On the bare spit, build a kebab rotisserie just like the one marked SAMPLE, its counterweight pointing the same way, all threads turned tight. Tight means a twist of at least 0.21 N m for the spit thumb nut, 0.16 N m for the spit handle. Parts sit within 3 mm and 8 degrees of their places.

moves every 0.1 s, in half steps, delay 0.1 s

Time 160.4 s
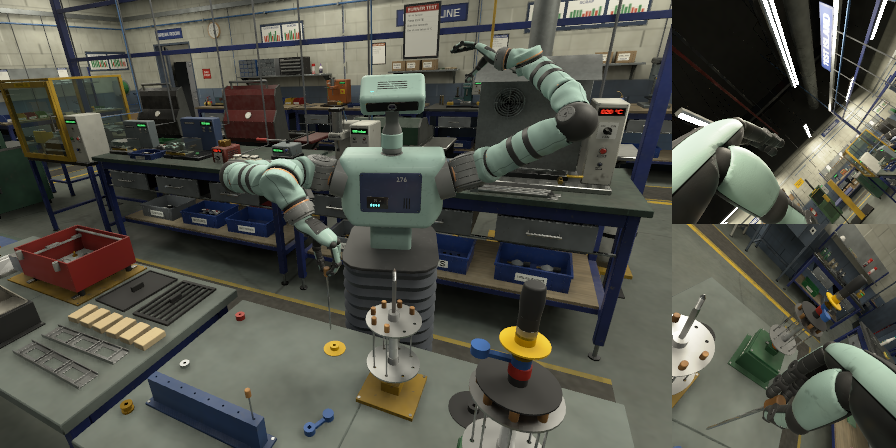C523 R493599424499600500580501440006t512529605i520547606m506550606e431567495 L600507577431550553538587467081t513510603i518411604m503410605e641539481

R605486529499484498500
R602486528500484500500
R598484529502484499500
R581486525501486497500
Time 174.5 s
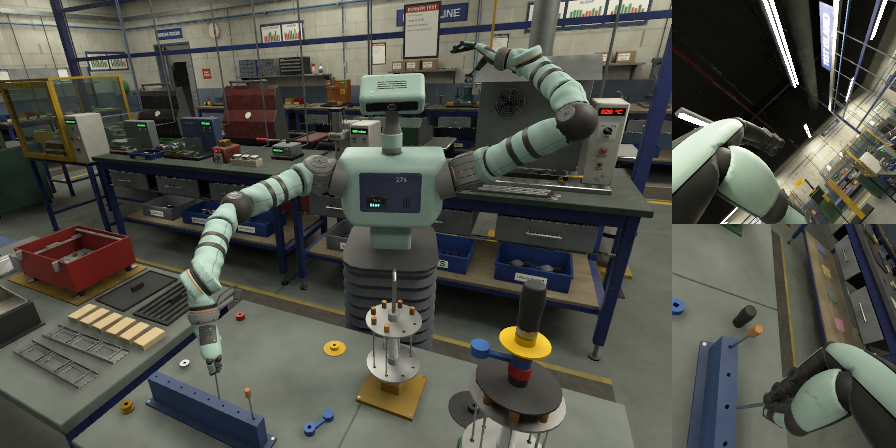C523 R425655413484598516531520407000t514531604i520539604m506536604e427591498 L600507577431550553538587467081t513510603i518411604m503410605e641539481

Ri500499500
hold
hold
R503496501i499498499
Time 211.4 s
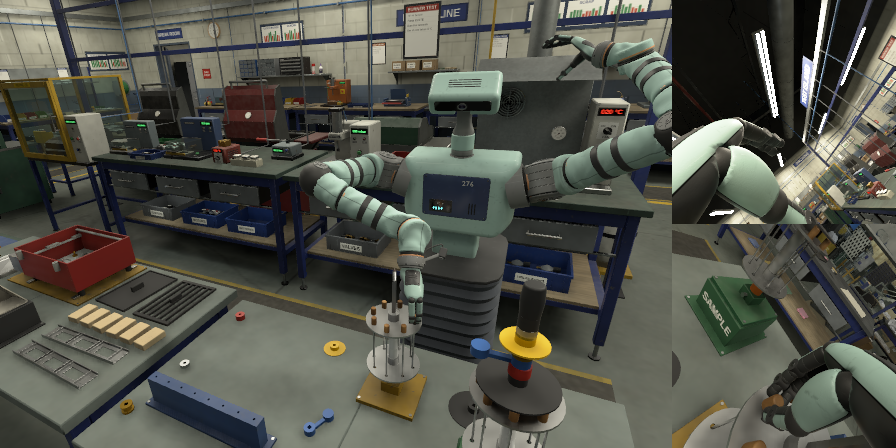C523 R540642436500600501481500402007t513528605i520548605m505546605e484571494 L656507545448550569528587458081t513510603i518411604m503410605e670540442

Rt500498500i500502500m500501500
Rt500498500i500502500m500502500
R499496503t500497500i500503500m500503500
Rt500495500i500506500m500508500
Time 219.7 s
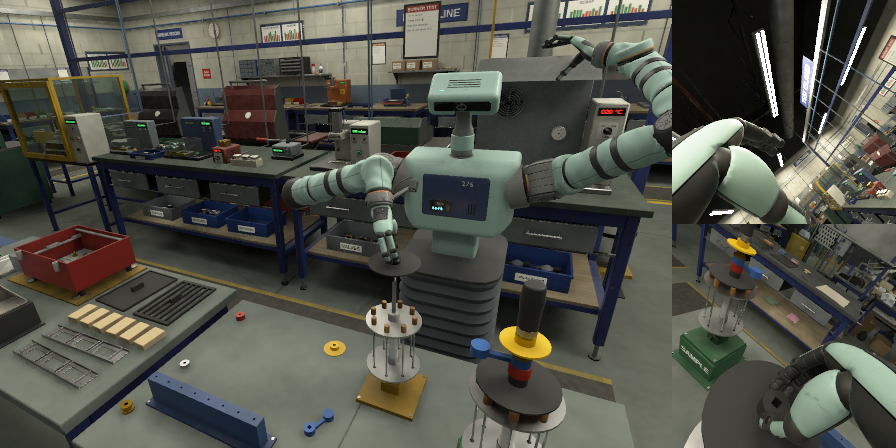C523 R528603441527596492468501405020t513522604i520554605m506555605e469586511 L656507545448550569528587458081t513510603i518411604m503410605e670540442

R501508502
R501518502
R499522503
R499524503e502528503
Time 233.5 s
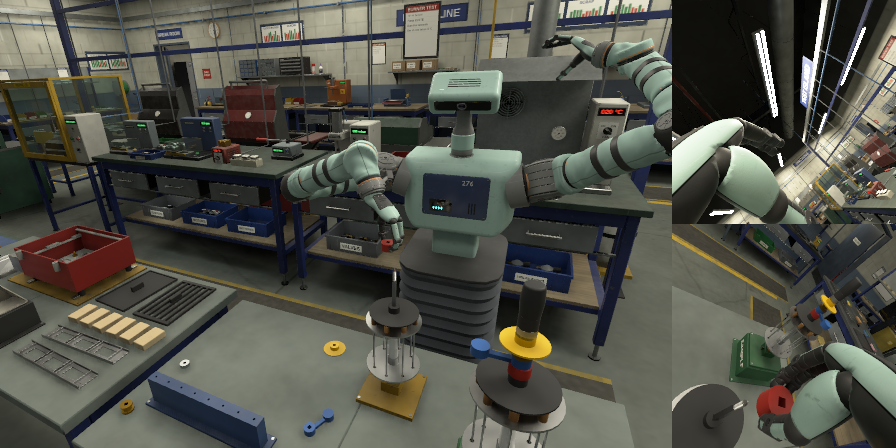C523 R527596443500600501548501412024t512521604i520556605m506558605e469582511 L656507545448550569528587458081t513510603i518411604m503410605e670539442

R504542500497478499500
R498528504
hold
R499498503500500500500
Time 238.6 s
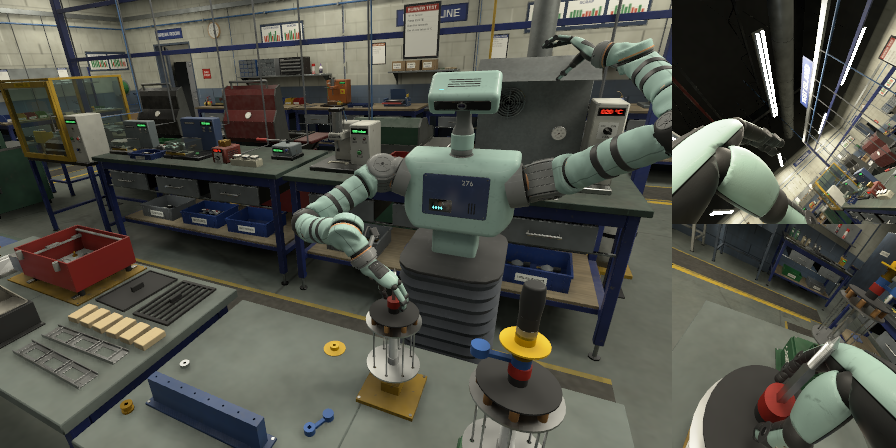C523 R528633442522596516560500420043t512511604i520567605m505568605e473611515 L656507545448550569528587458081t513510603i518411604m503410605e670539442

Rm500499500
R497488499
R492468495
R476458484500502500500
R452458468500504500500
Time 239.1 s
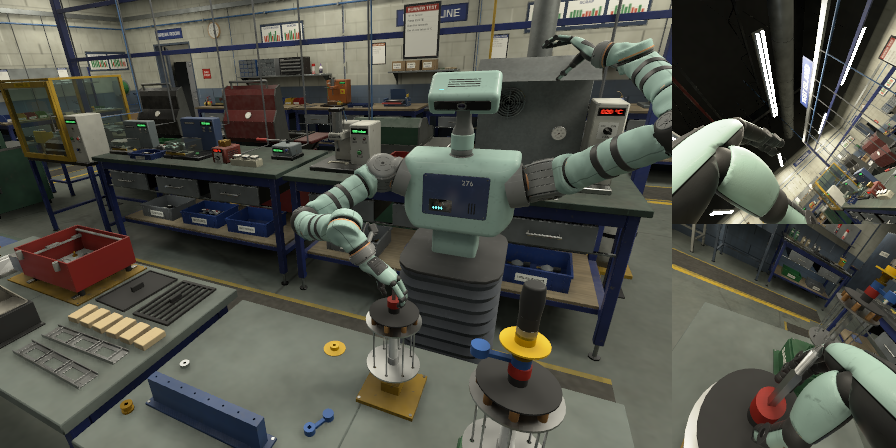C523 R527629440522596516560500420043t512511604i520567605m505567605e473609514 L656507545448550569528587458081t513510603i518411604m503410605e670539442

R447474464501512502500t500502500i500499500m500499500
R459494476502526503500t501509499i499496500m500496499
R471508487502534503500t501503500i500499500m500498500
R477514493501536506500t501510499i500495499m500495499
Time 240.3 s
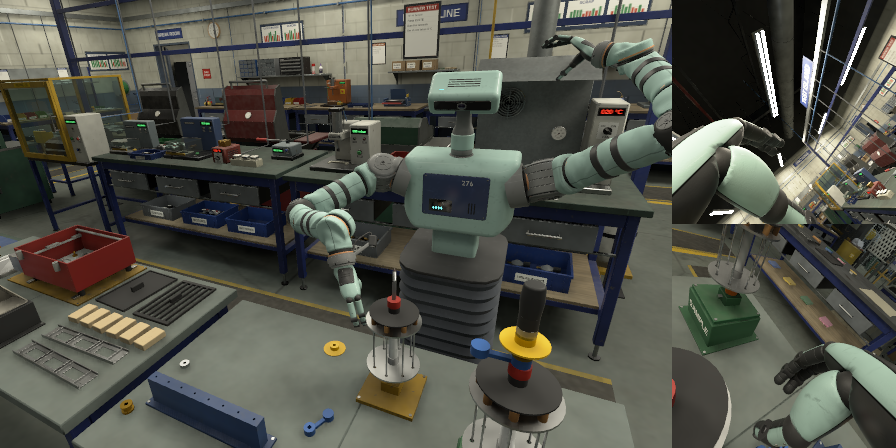C523 R507633428522597507492508401039t513514605i520565605m505565605e470604515 L656507545448550569528587458081t513510603i518411604m503410605e670539442

R478514490501536506500
R478514490503538505500
R476514491503538505500
R479514492501536506500
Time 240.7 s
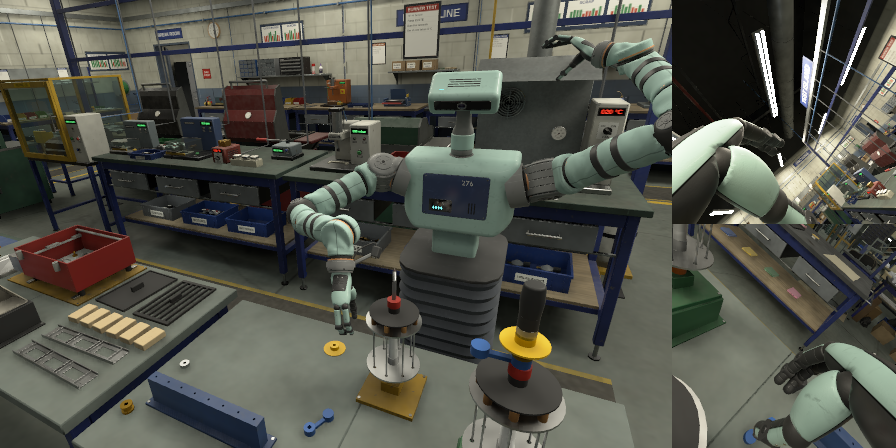C523 R502637426519598503464510407038t513514605i520565605m505565605e470603514 L656507545448550569528587458081t513510603i518411604m503410605e670539442

R479512492501536506500
R478512490503538505500
R478514490503538505500
R479514492501536506500
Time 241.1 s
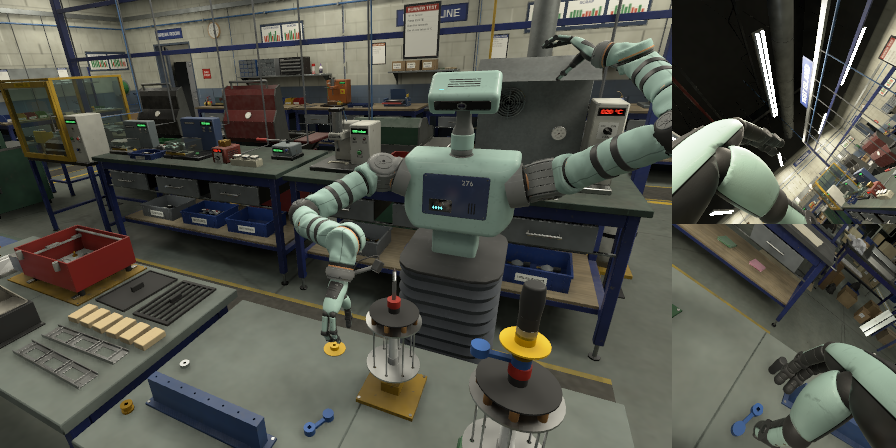C523 R496640423516599500439510421038t513514605i520565605m505565605e472602510 L656507545448550569528587458081t513510603i518411604m503410605e670539442

R479512492501536506500
R478514490503538505500
R478512490503538505500
R478514490503536505500
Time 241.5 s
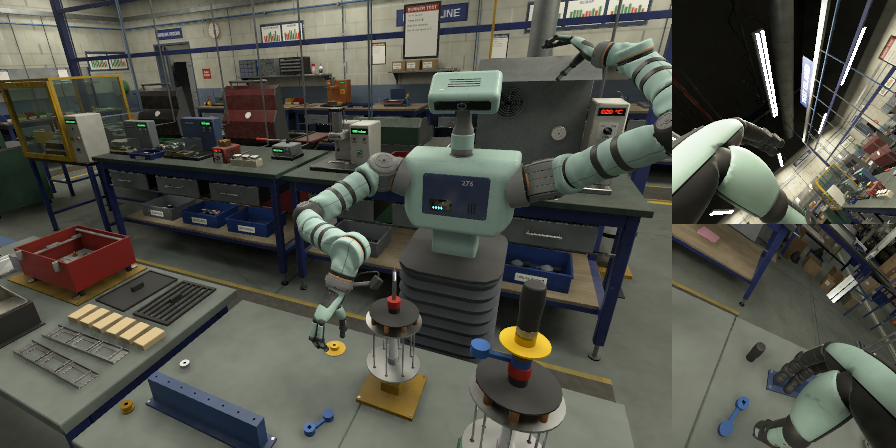C523 R491644421512599498419509442038t513514605i520565605m505565605e476603505 L656507545448550569528587458081t513510603i518411604m503410605e670539442

R478514490501536506500
R479512492501538506500
R479512492503538505500
R478512490503536505500
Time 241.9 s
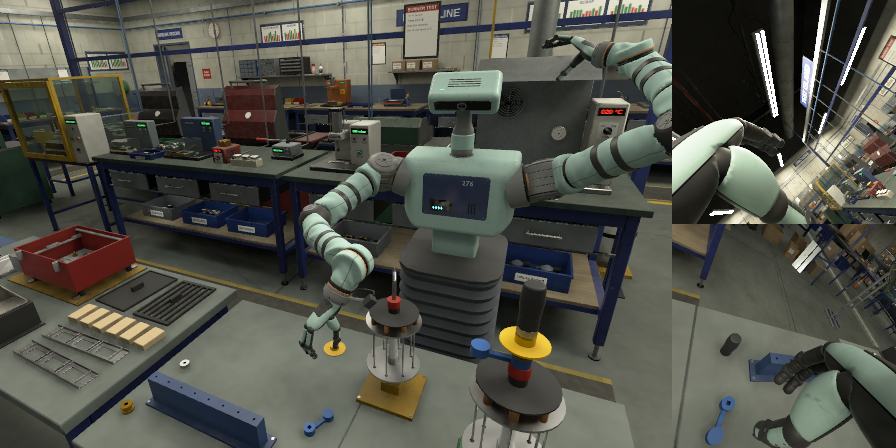C523 R486648418508600497406507468038t513514605i520565605m505565605e481603499 L656507545448550569528587458081t513510603i518411604m503410605e670539442

R478514490501536506500
R479514492503536508500
R478512490504536507500
R478512490503538505500
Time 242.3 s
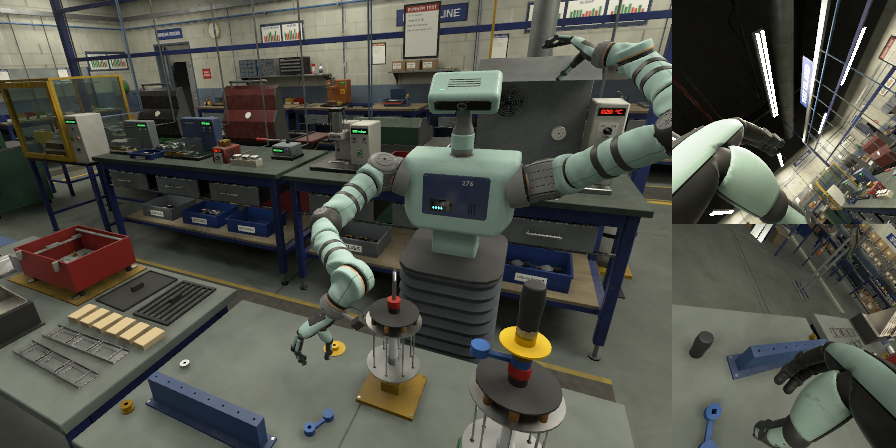C523 R481651415503600498400503495038t513514605i520565605m505565605e489603492 L656507545448550569528587458081t513510603i518411604m503410605e670539442

R480512491500534504500
R484510493500526504500
R489504497500516504500
hold
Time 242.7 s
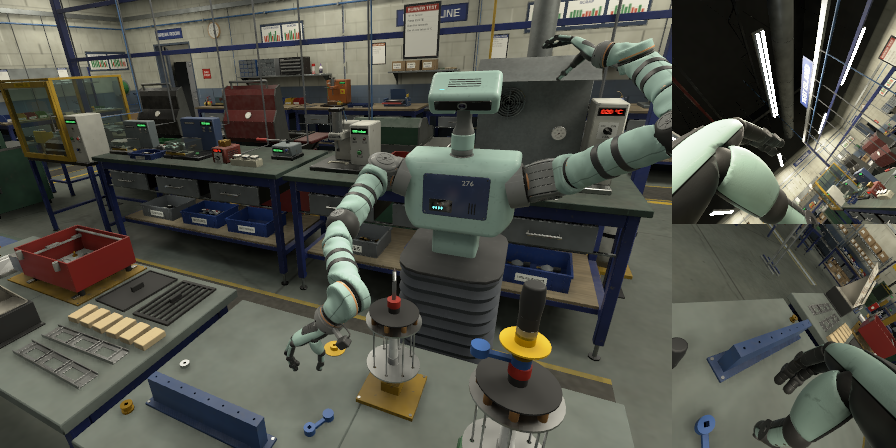C523 R477654413500600500402500518038t513514605i520565605m505565605e500601484 L656507545448550569528587458081t513510603i518411604m503410605e670539442

hold
R500496504500500500500
hold
hold
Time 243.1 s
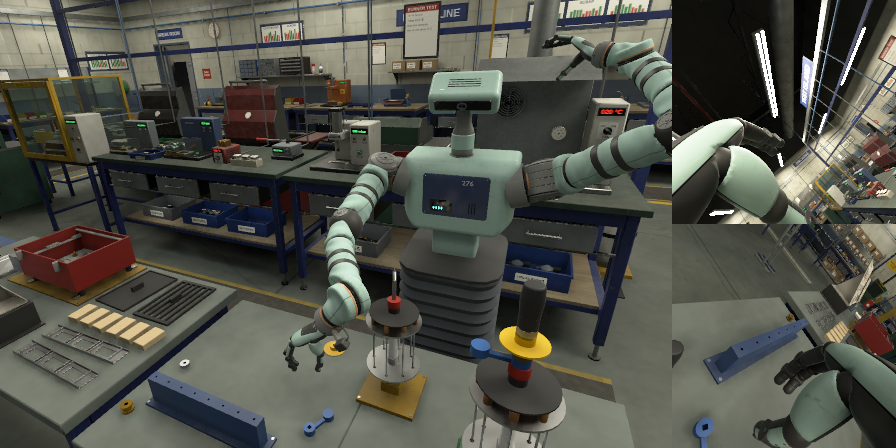C523 R476654413500600500402500520038t513514605i520565605m505565605e502601483 L656507545448550569528587458081t513510603i518411604m503410605e670539442

R499502503 L499500503
R499514503e500526500 L498510501e502518496
R500528504e494552501 L497524499e507536496
R499542503e491566501 L496536500e509546495
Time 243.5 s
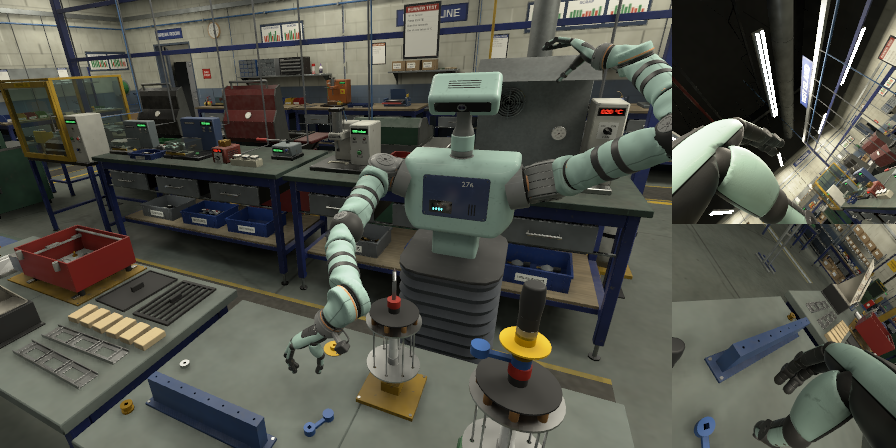C523 R477657413500600500402500520038t513514605i520565605m505565605e503603483 L656509545447550569528587458081t513510603i518411604m503410605e671541441

R498550501502500499500e496570498 L496546500502500499500e507548493
R499552503e496574498 L498550501e505550492
R499544503e491572501 L499542503e504544495
R499538503e491570501 L500538504e502542496
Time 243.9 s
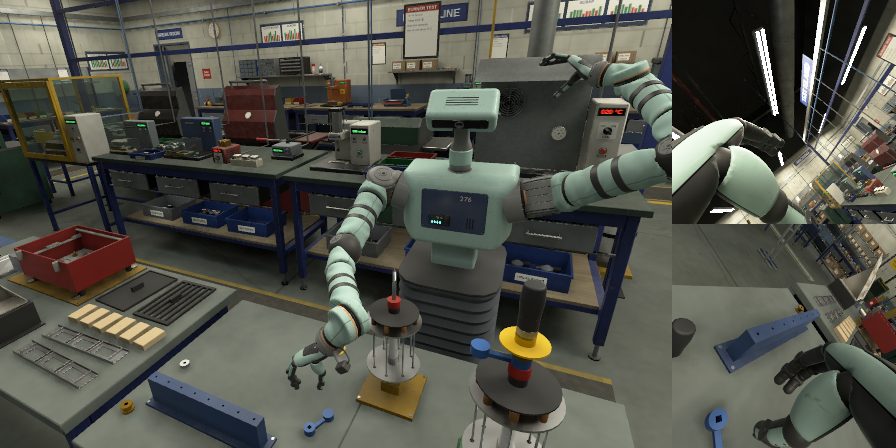C523 R477669413500600501402500520038t513514605i520565605m505565605e501619483 L656520544447549569528587459081t513510603i518411604m503410605e672552440

R500538504e493572500 L499538506e502542496
R500540504e496574498 L499540506e501542494
R499540503e501574497 L498540504e501542494
R501538502e507578496 L499540503e501542494
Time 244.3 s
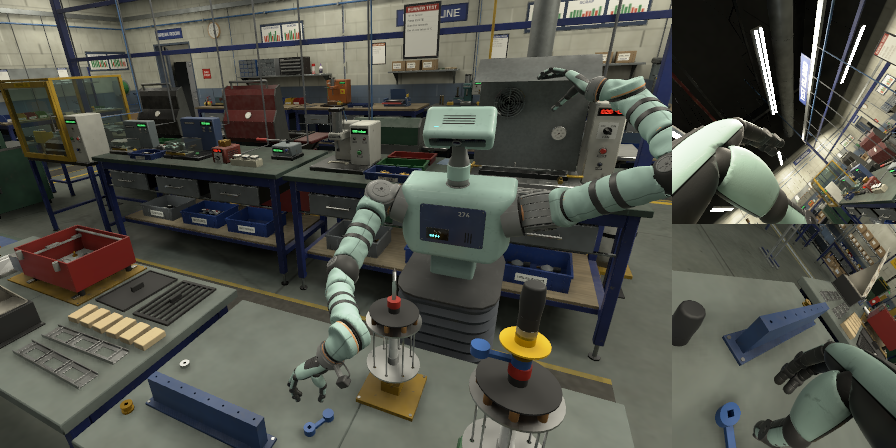C523 R477678413500600501402500520038t513514605i520565605m505565605e499635483 L655529544447550569528587459081t513510603i518411604m503410605e673561440

R501538502e514582496 L500540504e500540496
R499534503498500501500e522584494 L501538509e499536498
R500522504e530582491 L502528511e498530501
Re538558488 L503516512498500501500e497518502
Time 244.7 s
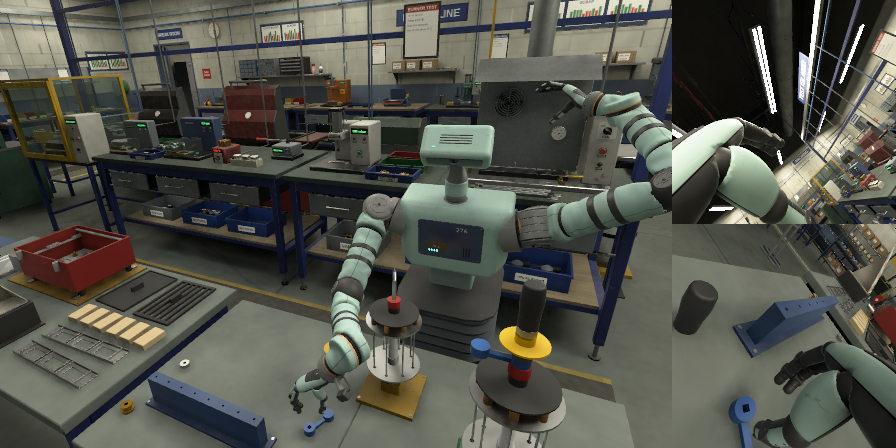C523 R476687413500600500402500520039t513514605i520565605m505565605e502653482 L656538544447550569528587459081t513510603i518411604m503410605e674569440

R500496504
Re512500497
L500498507
hold
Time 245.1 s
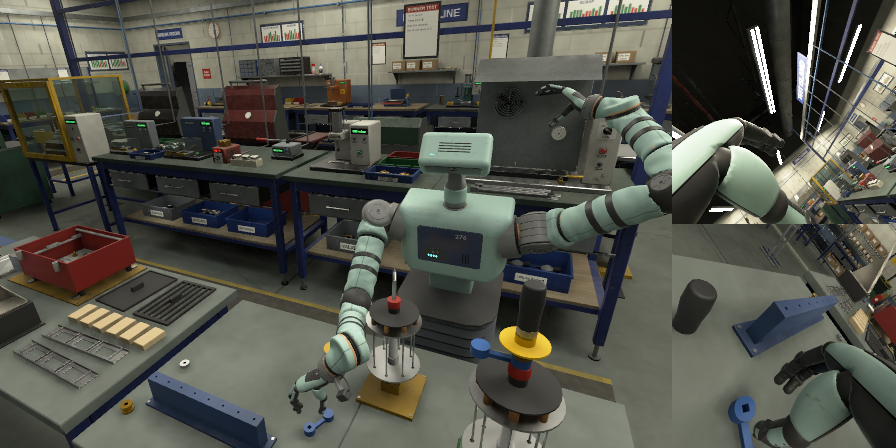C523 R476687413500600500402500520039t513514605i520565605m505565605e507661481 L656539545447550569528587458081t513510603i518411604m503410605e674571441

hold
hold
hold
hold
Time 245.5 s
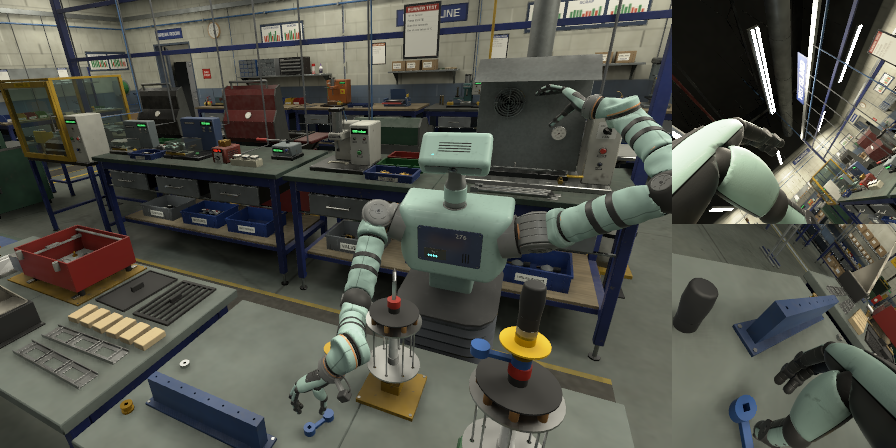C523 R476687413500600500402500520039t513514605i520565605m505565605e507661481 L656539545447550569528587459081t513510603i518411604m503410605e674571441

hold
hold
R468500520
R441500534497498499500
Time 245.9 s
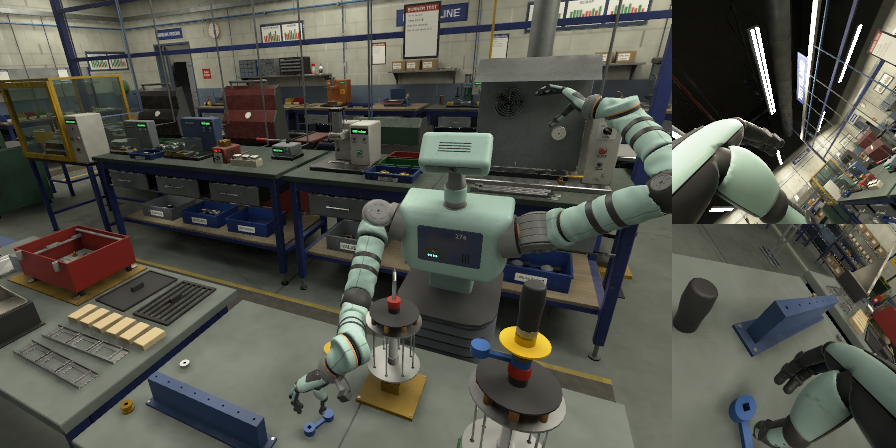C523 R476687413500600500402500520039t513514605i520565605m505565605e507661481 L656539545447550569528587459081t513510603i518411604m503410605e674571441

R457500526
R486498511500500500500 L496498505
hold
hold
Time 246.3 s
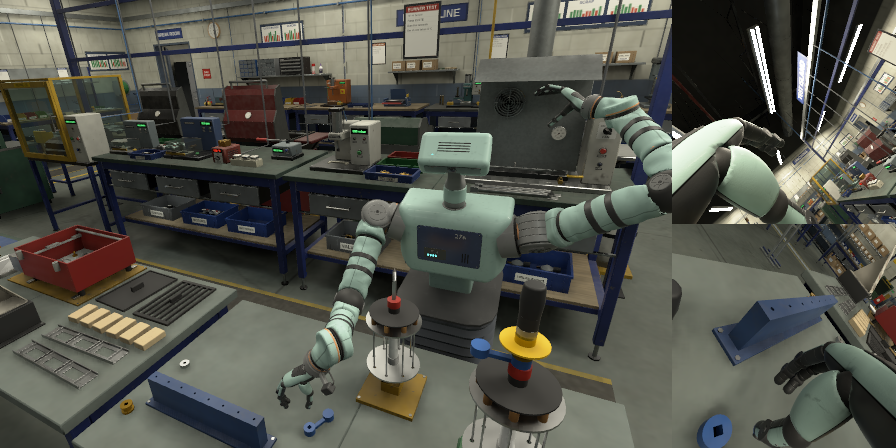C523 R468687417500600499402500519039t513514605i520565605m505565605e502664485 L656539545447550569528587458081t513510603i518411604m503410605e674571441

hold
hold
B498497504
B494486516
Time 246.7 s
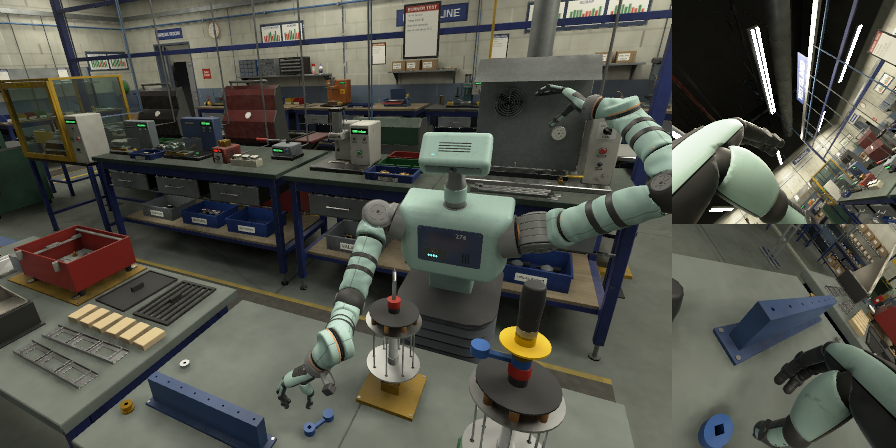C523 R469687417500600499402500519039t513514605i520565605m505565605e503664485 L656539545447550569528587459081t513510603i518411604m503410605e674571441

B489472532
B484460545
B481452553
B481450556
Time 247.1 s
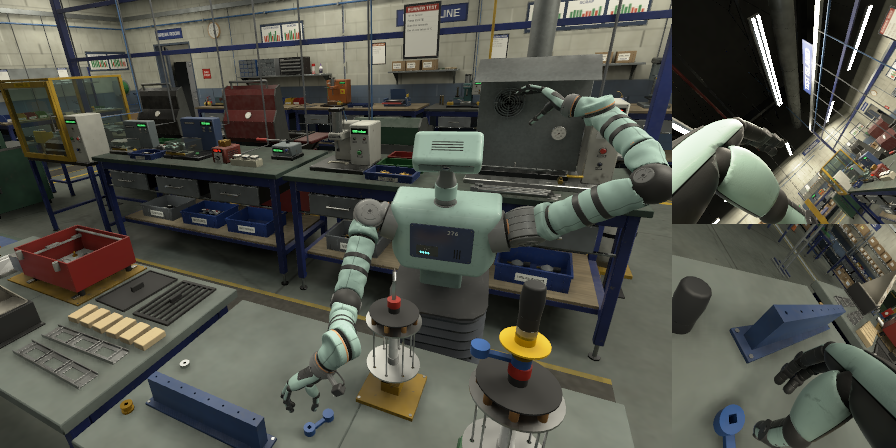C523 R472687415500600500400500508039t513514605i520565605m505565605e499664486 L645540563440550563532587462081t513510603i518411604m503410605e674570458

B482453552
B485462543
B490475529
B496489513
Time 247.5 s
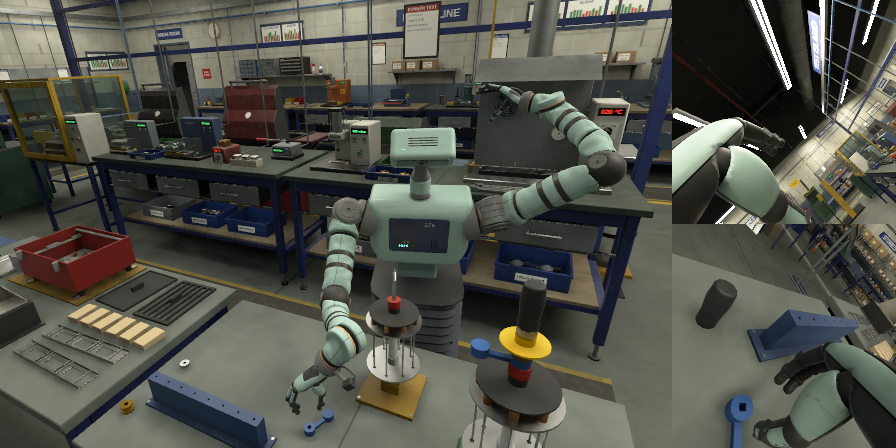C523 R475687414501600499400501494039t513514605i520565605m505565605e493663487 L624539585432550553538586467081t513510603i518411604m503410605e670571485

hold
hold
hold
hold
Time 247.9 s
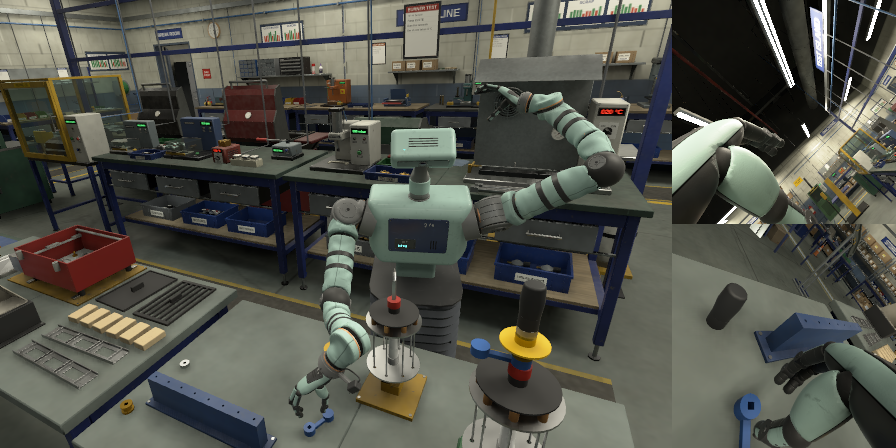C523 R477687413500600500400500493039t513514605i520565605m505565605e492663487 L625539585431550553538587468081t513510603i518411604m503410605e669571490

hold
hold
hold
hold
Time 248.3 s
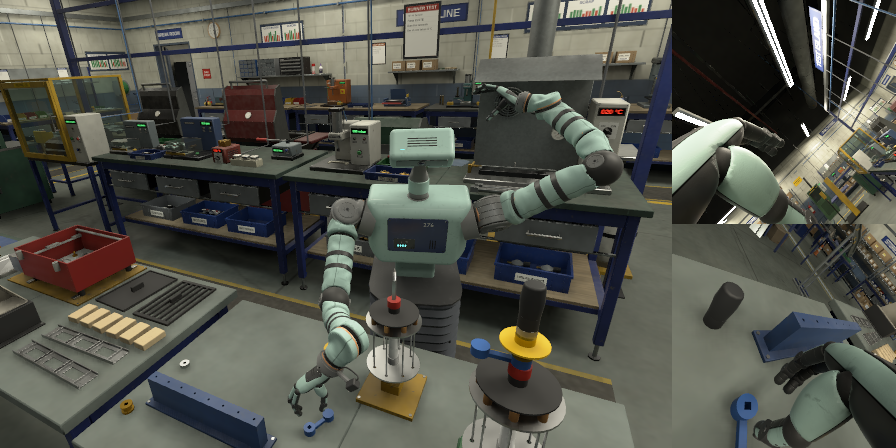C523 R476687413500600499400500493039t513514605i520565605m505565605e492664487 L624539586431550552538587467081t513510603i518411604m503410605e669571490

hold
R494496506
R491496508
R491496505
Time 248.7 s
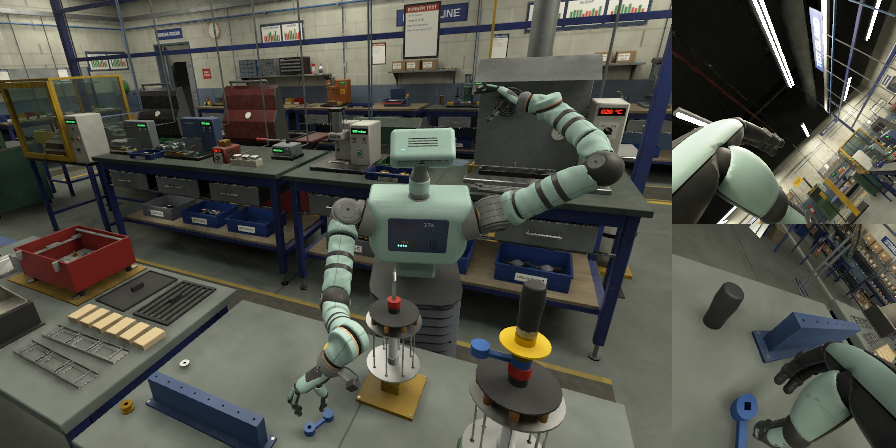C523 R476687414500600499400500493039t513514605i520565605m505565605e492664487 L624539586431550552538587467081t513510603i518411604m503410605e669571490

hold
hold
hold
R499520498500502500500
R497542492
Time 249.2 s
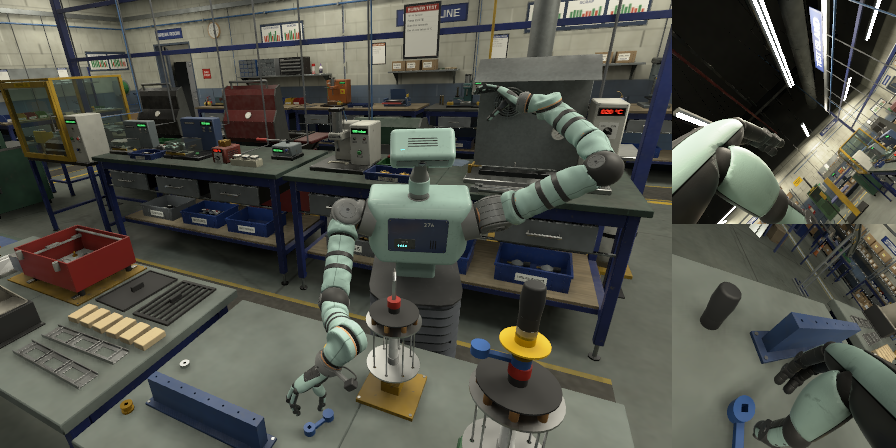C523 R475687414500600500400500493039t513514605i520565605m505565605e491664488 L624539586431550552538587467081t513510603i518411604m503410605e669571490

R496546493
R495540496500500500500t500504499i500498500m500498500
R496532498t500506499i500495500m500496500
R500526500t500505500m500496500
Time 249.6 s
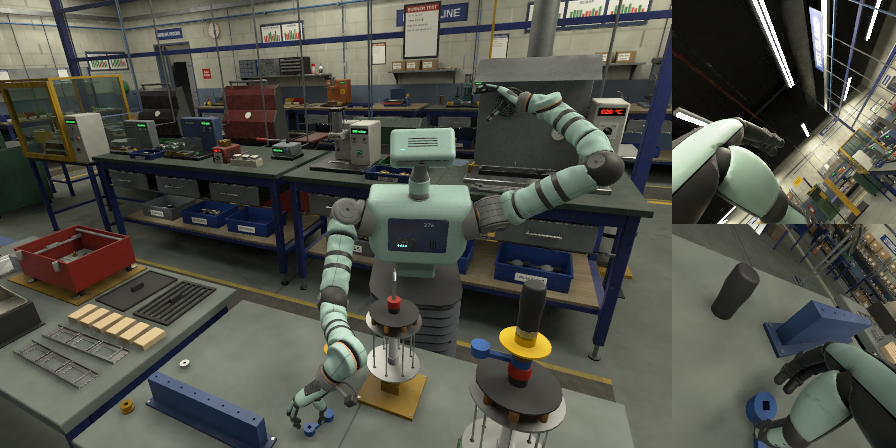C523 R475697412500600500400500494037t513515605i520565605m505565605e490664487 L624539586431550552538587467081t513510603i518411604m503410605e669571490

R499514503t500503500i500496500m500496500
Rt500503500i500496500m500496500
Rt500503500i500496500m500496500
Rt500503500i500496500m500496500
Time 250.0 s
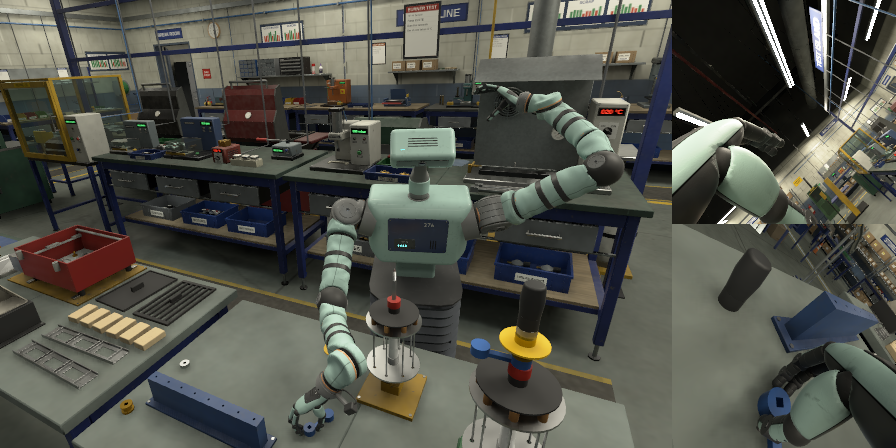C523 R475701411500600500400500494028t513519604i520560605m505560605e490664488 L624539586431550552538587467081t513510603i518411604m503410605e669571490

Rt500498500i500496500m500496500
Rt500499500i500501500m501500500
Rt501511498i499497499m500497499
Rt502521494i499492497m500492497
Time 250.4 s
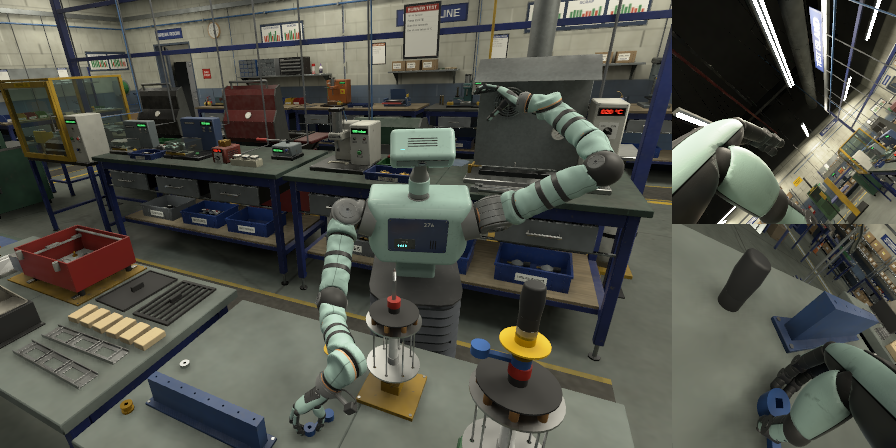C523 R475701411500600500400500494025t513519604i520556605m505557605e490664488 L624539586431550552538587467081t513510603i518411604m503410605e669571490

Rt503526491i498488496m499488495
Rt502524491i498488496
Rt502524491i498487496m500487495
Rm500487495
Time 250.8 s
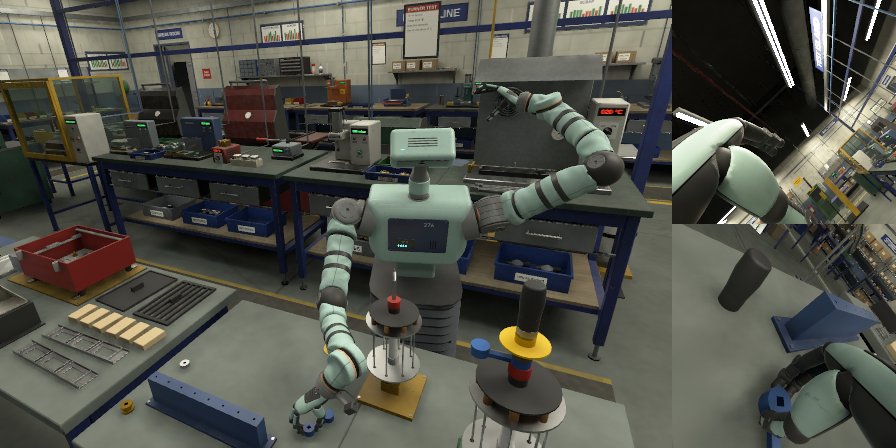C523 R475701411500600500400500494020t513523604i519556605m505556605e490664488 L624539586431550552538587467081t513510603i518411604m503410605e669571490

R499492503
R499472503
R499452503500498500500
R502454503500488500500e490494499
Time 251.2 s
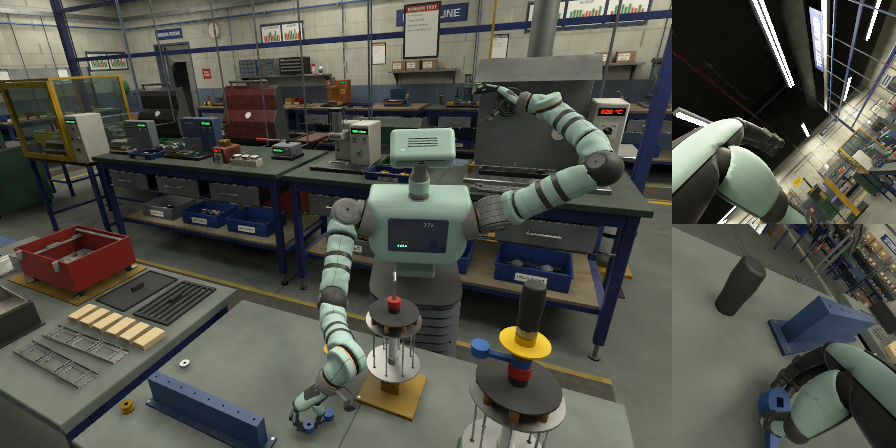C523 R475697411500600500400500493020t513523604i520555605m505556605e490664488 L624539585431550552538587467081t513510603i518411604m503410605e669571490

R502464503500478500500e480500505
R498480504500470500500
R497492502502466499500
R498498501502464499500
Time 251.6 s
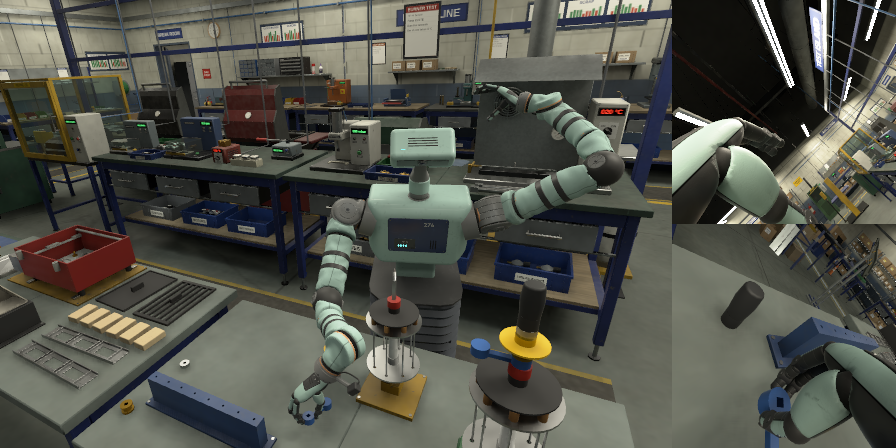C523 R475692412500600500403500475020t513523604i520555605m505556605e486665489 L624539586431550552538587467081t513510603i518411604m503410605e669571490

R499500503500464500500
R500500504500464500500
R499498503499464498500
R499498503499464498500
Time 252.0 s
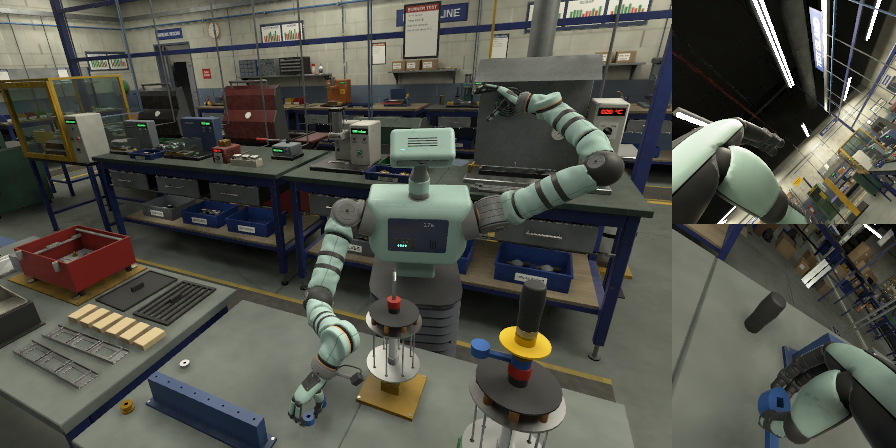C523 R475692412499600500414499450020t513523604i519555605m505556605e479667494 L624539586431550552538587467081t513510603i518411604m503410605e669571490

R499498503500464500500e458494516
R498500504502464499500
R497498502501464497500
R498496501499464498500
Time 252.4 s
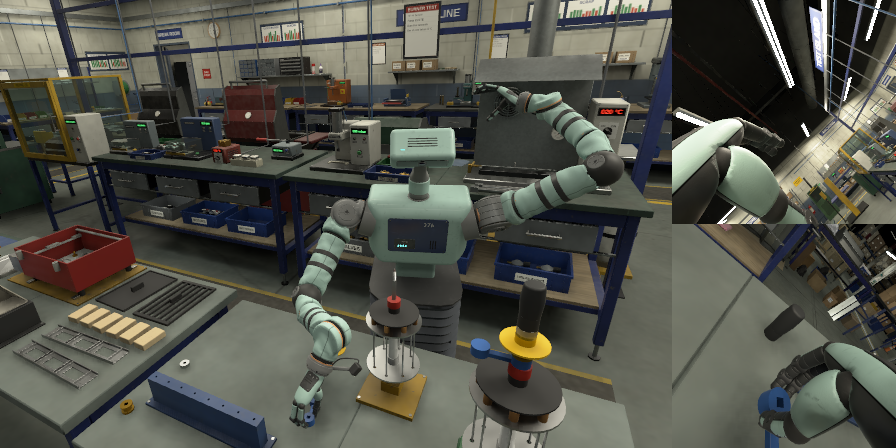C523 R475693412499600500431500428020t513523604i519555605m505556605e470666498 L624539586431550552538587467081t513510603i518411604m503410605e669571490

R499498503499464498500
R499498503499464498500
R499498503500464500500
R499498503502466499500t501524491
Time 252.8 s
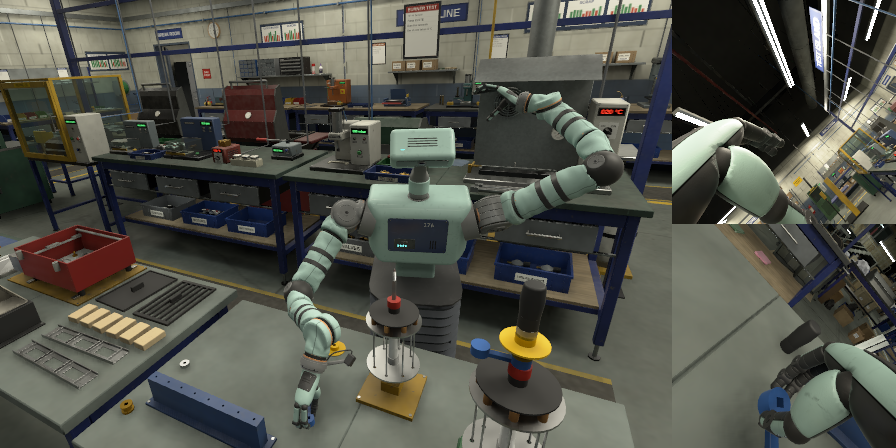C523 R475693412499600499454499411020t513523604i519555605m505556605e464665502 L624539586431550552538587467081t513510603i518411604m503410605e669571490

R499500503502464499500
R498498501499464498500
R498498501499464498500
R501498502500464500500
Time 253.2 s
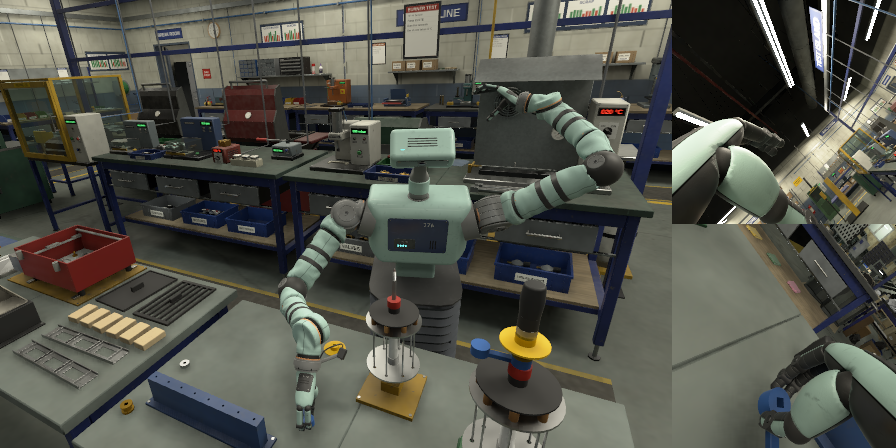C523 R475694412499600500476500403020t512523604i519555605m505556605e459663505 L624539586431550552538587467081t513510603i518411604m503410605e669571490

R499498503500466500500
R499498503500472500500
R499496503500478500500
hold
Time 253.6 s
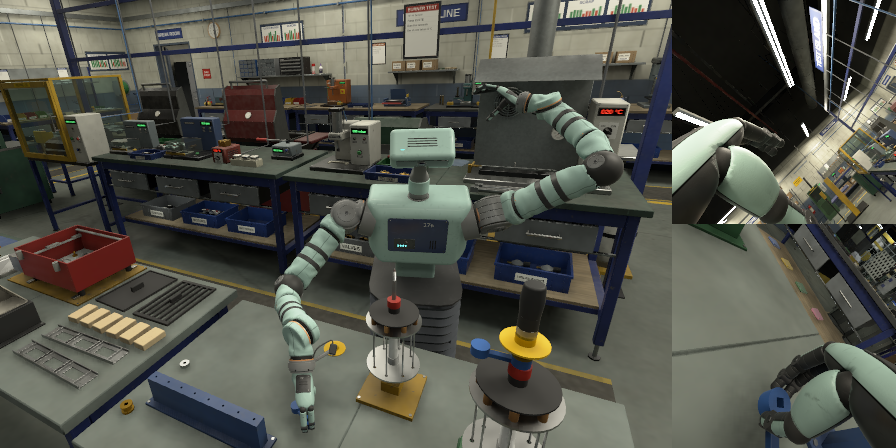C523 R475694412499600500503500400020t512523604i519555605m505556605e456662506 L624539586431550552538587467081t513510603i518411604m503410605e669571490

hold
hold
R499514503502498499500
R497530502
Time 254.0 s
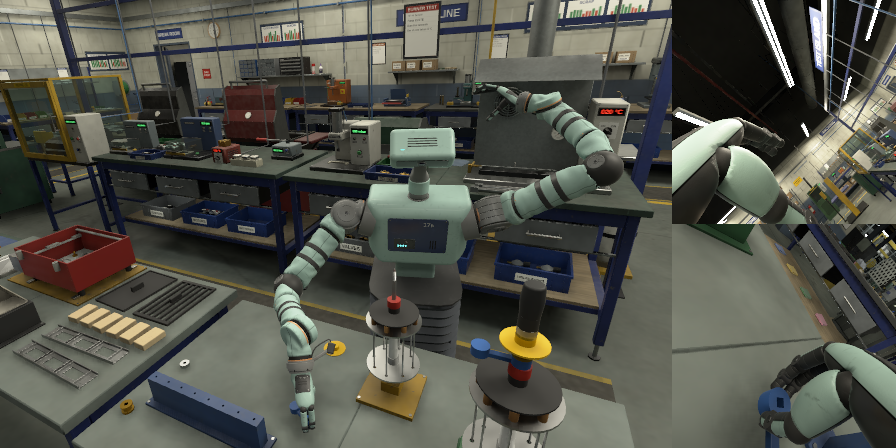C523 R475695412500600500506500400020t512523604i519555605m505556605e456661506 L624539586431550552538587467081t513510603i518411604m503410605e669571490

R498528501
R498518501
R499508503
hold
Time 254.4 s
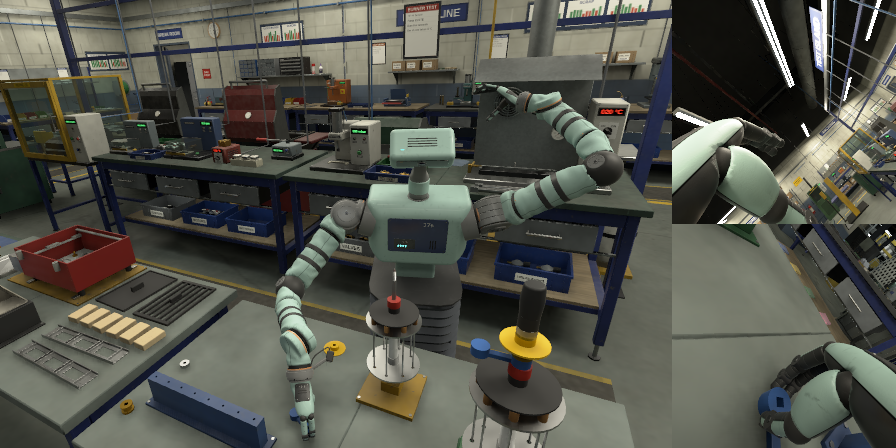C523 R475701412500600500507500400020t512523604i519555605m505556605e457663506 L624539586431550552538587467081t513510603i518411604m503410605e669571490

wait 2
Rt500519494i499491498m500490497
R501496502t500507498i500497499m500497499
Rt500499500i500501500m500501500
Rt500499500i500501500m500501500
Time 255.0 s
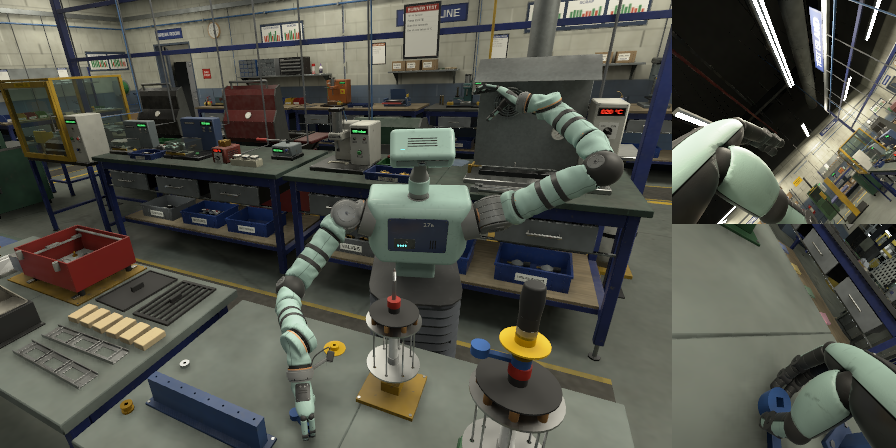C523 R475701412500600500507500400021t512522604i520555605m505557605e457663506 L624539586431550552538587467081t513510603i518411604m503410605e669571490

Rt500499500i500502500m500502500
Rt500498500i500502500m500502500
Rt500494500i500506500m500506500
Rt501492500i500507500m500507500
Rt501495500m500505500
hold
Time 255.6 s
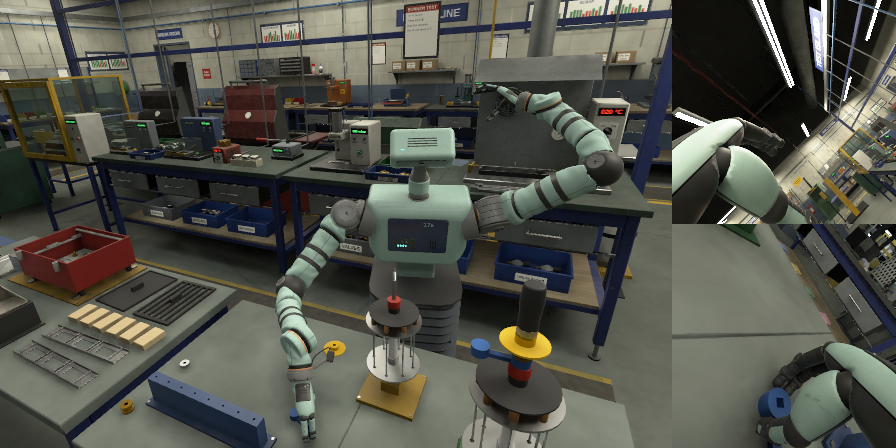C523 R475701412500600500507500400034t512516604i520562605m505563605e457663506 L624539586431550552538587467081t513510603i518411604m503410605e669571490

R499492503
R499464503500502500500
R497438502500508500500i500501500
R493444504499518498500
